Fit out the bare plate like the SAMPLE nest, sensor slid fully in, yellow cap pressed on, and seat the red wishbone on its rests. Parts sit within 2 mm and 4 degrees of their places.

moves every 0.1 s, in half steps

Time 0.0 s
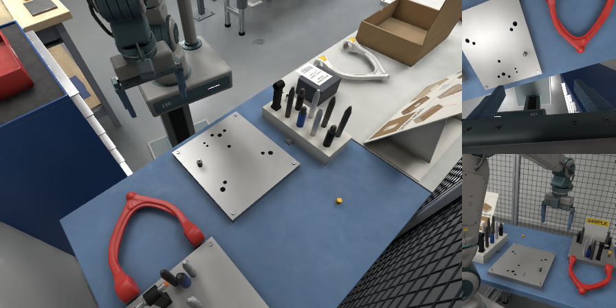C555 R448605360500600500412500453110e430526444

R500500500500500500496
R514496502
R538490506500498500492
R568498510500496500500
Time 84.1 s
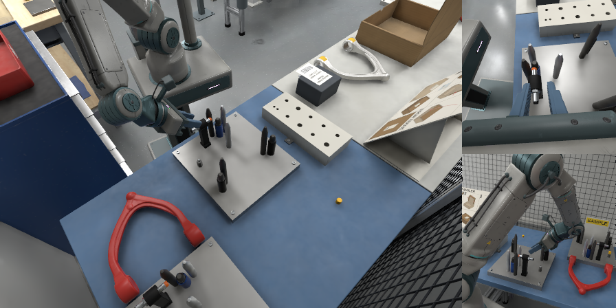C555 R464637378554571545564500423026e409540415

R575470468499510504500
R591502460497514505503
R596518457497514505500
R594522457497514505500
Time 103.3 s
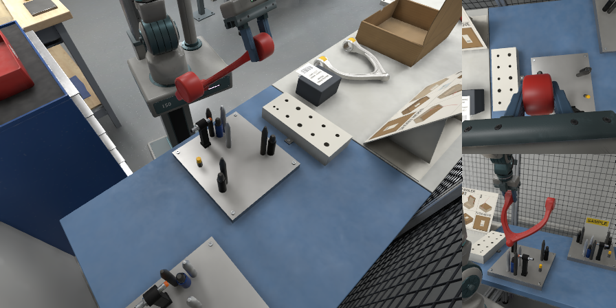C555 R509592384530588464424500435036e430525466

hold
hold
R507510488
R519526474
R529540462
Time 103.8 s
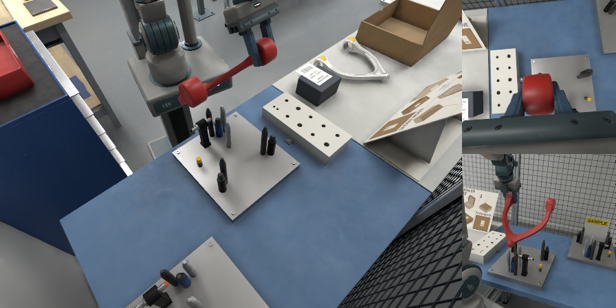C555 R510594382530588464424500435036e432525462

R529544462
R522544473
R513542483
R502538494496502507500
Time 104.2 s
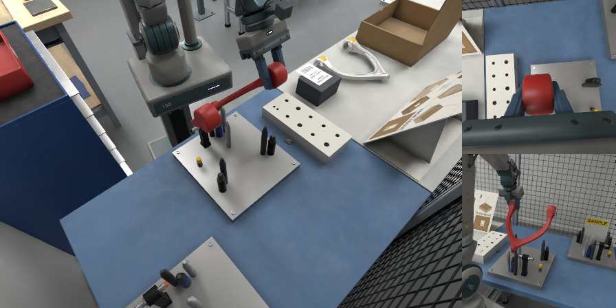C555 R517607374530588464424500435036e437526451

R496536501
R495528503
R498520501
R504518493
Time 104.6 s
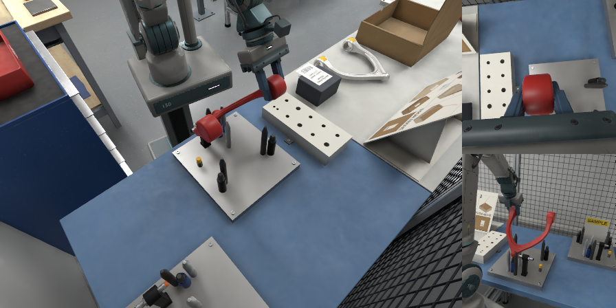C555 R517614374530588463423499436036e439526449

R510524484
R520540472
R523554467498500501500
R520560470504500507500
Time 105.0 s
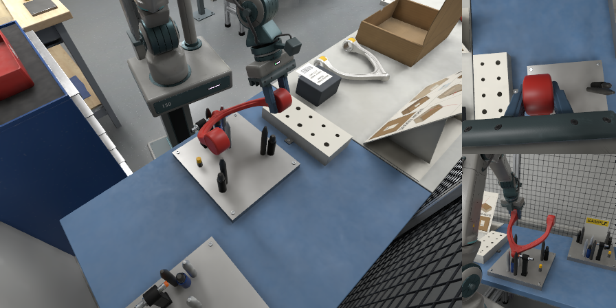C555 R520621370526590465424498436036e445529439

R519560476511500511500
R514566479520502510500
R509564484523502514500
R506560487520502518500
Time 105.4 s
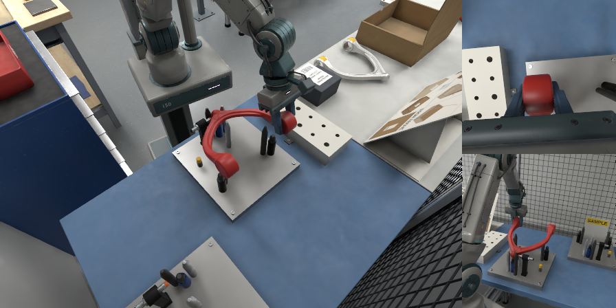C555 R525637365517597482424501435036e453537423

R504550493516500519500
R503538497513500514500
R499526496508502510500
R499512498
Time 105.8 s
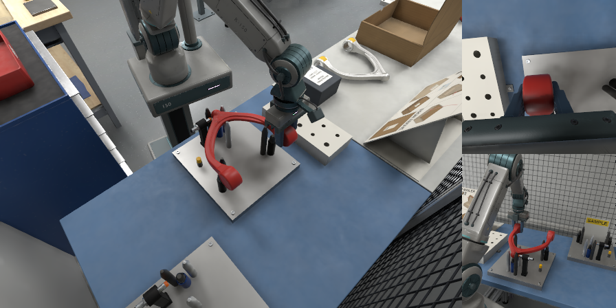C555 R526646363506600495424501436036e460546413

hold
R498496499496500501500
hold
hold
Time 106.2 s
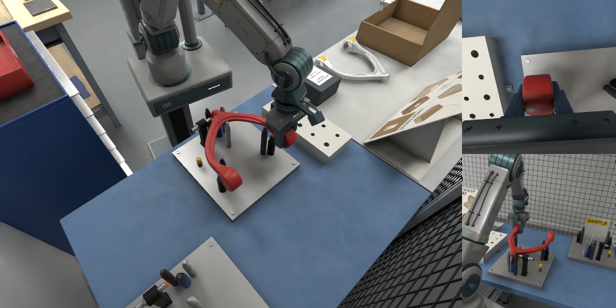C555 R526647363505600496424501436036e460546412

hold
hold
R500498500
R501502502495500503500
R501504502497500505500
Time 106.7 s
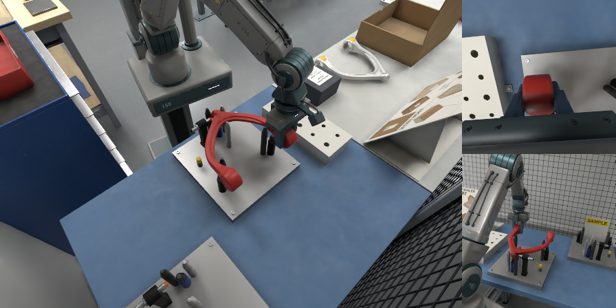C555 R526647364505600496424501435036e461546412

R502506501497500505500
R500506500498502506500
R498508499499502504500
R498506499499502504500
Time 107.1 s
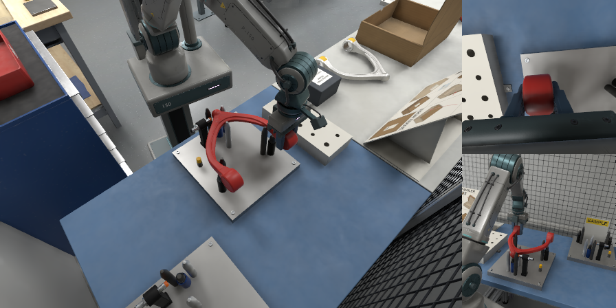C555 R526650364501600498424500435036e463548411

R498506499499500504500
R500506500501500504500
R500508500500500506500
R498506499498500506500
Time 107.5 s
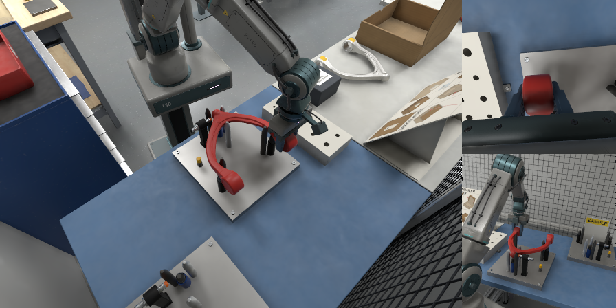C555 R526652364499600501424500435036e464551409

R498504499499500504500
R498506501501500504500
R498506499
R498504499
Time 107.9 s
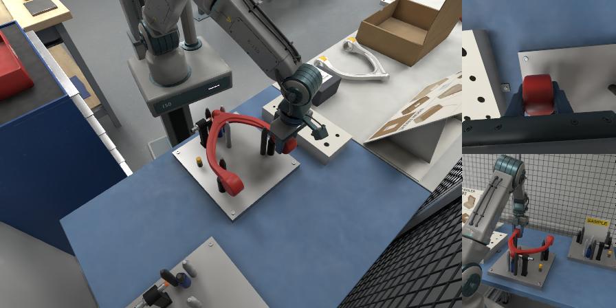C555 R526654364497600504424500435036e466553407

hold
hold
R500498500500500500500
hold
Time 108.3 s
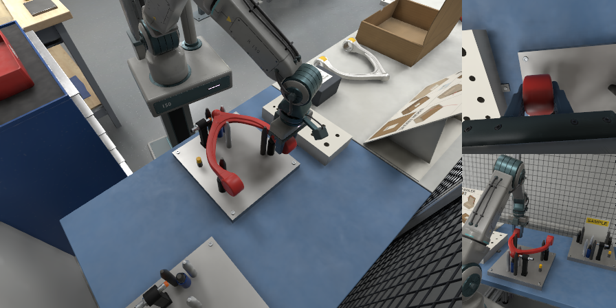C555 R526654364497600503424499435036e466553407

hold
hold
R500496500500500500514
R500500500
hold
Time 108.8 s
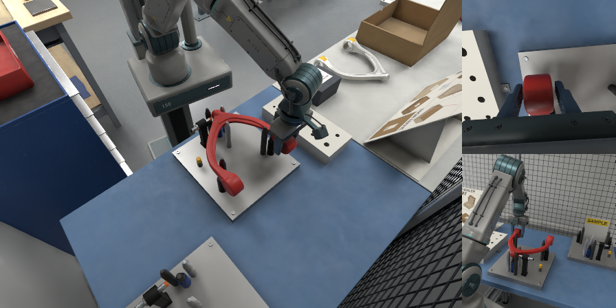C555 R526654364497600503424500435050e466553407

R500488500498500501500
R498462499496500501500
R499434502
R503418505
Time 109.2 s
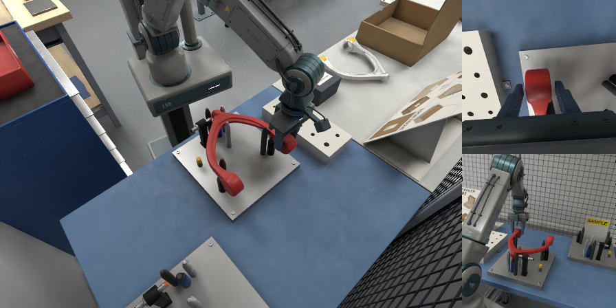C555 R526649364496600501424498435050e464549410

R519416515
R537426533
R542442536
R537458531
